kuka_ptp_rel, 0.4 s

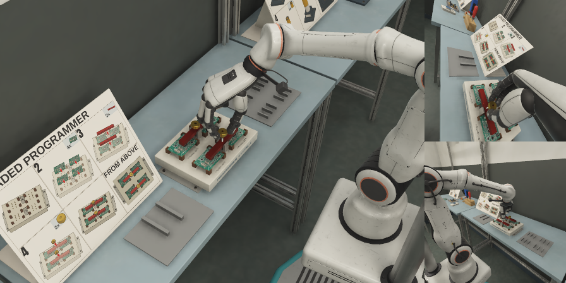R joints 11 -14 125 23 58 -87, 497 38 111, 1 2 -100, 77 63 2, 18, tips 21 47 177, 34 87 178, 9 85 178, -14 60 80, -31 59 72. Torso joints 396. Base. Camera 20 961 1121, 34 -61 -71, -88 -48 0

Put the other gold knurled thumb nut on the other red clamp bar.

PTP_REL {A1 -0.73, A2 -0.23, A3 0.68, A4 0.12, A5 -1.32, A6 0.66}
GRIP(3.3)
